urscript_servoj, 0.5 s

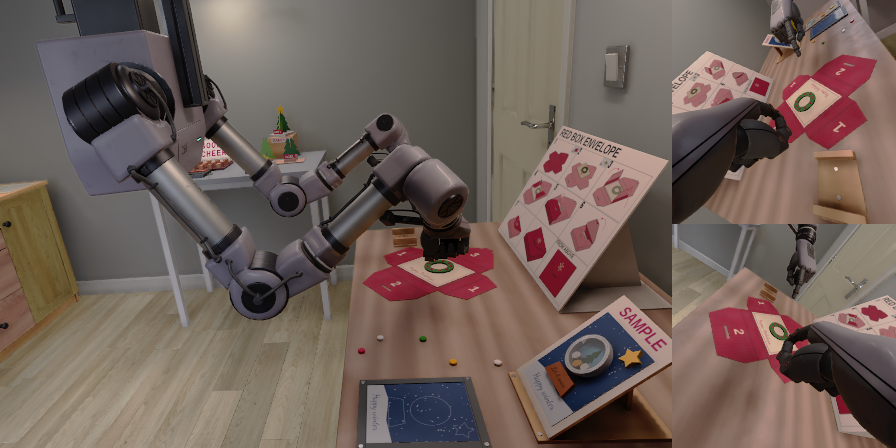R joints 23 1 105 40 -106 -48, 521 -160 79, 2 6 -100, 38 92 7, 0, tips 33 78 95, 26 110 121, 5 40 64, -11 38 59, -27 36 55. L joints 30 3 94 40 -101 -55, 573 177 79, 8 -5 -100, -36 93 -7, 0, tips 33 -78 94, 26 -110 121, 5 -40 64, -11 -37 59, -27 -36 55. Torso joints 490. Base. Camera 315 -911 456, 3 94 -33, 99 -7 -10
servoj([0.4098, 0.0101, 1.8317, 0.6900, -1.8478, -0.8453]) # right
rq_move(255) # right
set_thumb([0.033, 0.078, 0.095]) # right
set_index([0.026, 0.110, 0.121]) # right
set_middle([0.005, 0.040, 0.064]) # right
set_ring([-0.011, 0.038, 0.059]) # right
set_little([-0.027, 0.036, 0.055]) # right
servoj([0.5277, 0.0442, 1.6344, 0.6980, -1.7577, -0.9598]) # left
rq_move(255) # left
set_thumb([0.033, -0.078, 0.094]) # left
set_index([0.026, -0.110, 0.121]) # left
set_middle([0.005, -0.040, 0.064]) # left
set_ring([-0.011, -0.037, 0.059]) # left
set_little([-0.027, -0.036, 0.055]) # left
set_torso([0.490])
set_base([0.000, 0.000, 0.0000])

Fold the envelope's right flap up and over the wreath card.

servoj([0.3459, 0.0170, 1.7196, 0.6730, -1.7089, -0.9579]) # right
servoj([0.5054, 0.0018, 1.5053, 0.5769, -1.6768, -1.0652]) # left
set_little([-0.027, -0.037, 0.055]) # left
set_base([0.000, 0.000, -0.0001])
